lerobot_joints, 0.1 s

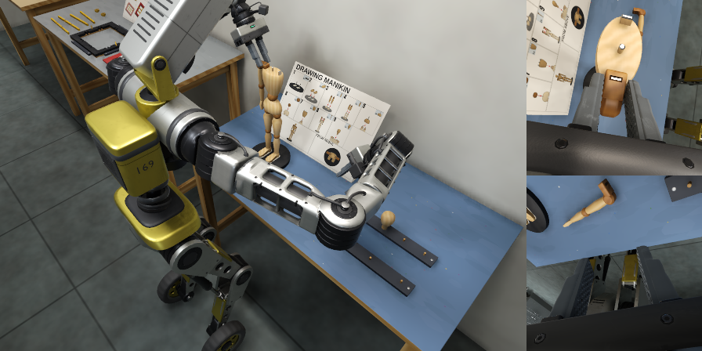R joints 73 79 -77 96 -64 87 28, 377 -350 214, -14 47 -87, -25 -87 -43, 45. L joints 77 37 -47 99 -79 94 -26, 449 86 387, 4 -58 -81, -100 -4 -1, 22. Torso joints 416. Base. Camera -257 -738 979, 45 53 -72, 75 -66 -1
{"right_j1.pos": 73.2, "right_j2.pos": 78.9, "right_j3.pos": -76.8, "right_j4.pos": 95.6, "right_j5.pos": -64.1, "right_j6.pos": 87.3, "right_j7.pos": 27.6, "right_grip.pos": 41, "left_j1.pos": 77.2, "left_j2.pos": 36.9, "left_j3.pos": -47.0, "left_j4.pos": 98.6, "left_j5.pos": -78.9, "left_j6.pos": 94.1, "left_j7.pos": -25.7, "left_grip.pos": 20, "t1.pos": 416.4, "forward.pos": 0.0, "left.pos": 0.0, "turn_left.pos": 0.0}

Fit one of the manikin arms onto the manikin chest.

{"right_j1.pos": 73.2, "right_j2.pos": 78.9, "right_j3.pos": -76.8, "right_j4.pos": 95.6, "right_j5.pos": -64.1, "right_j6.pos": 87.3, "right_j7.pos": 27.6, "right_grip.pos": 41, "left_j1.pos": 77.3, "left_j2.pos": 36.8, "left_j3.pos": -47.0, "left_j4.pos": 98.5, "left_j5.pos": -78.8, "left_j6.pos": 94.2, "left_j7.pos": -25.9, "left_grip.pos": 40, "t1.pos": 416.4, "forward.pos": -0.1, "left.pos": 0.0, "turn_left.pos": 0.0}
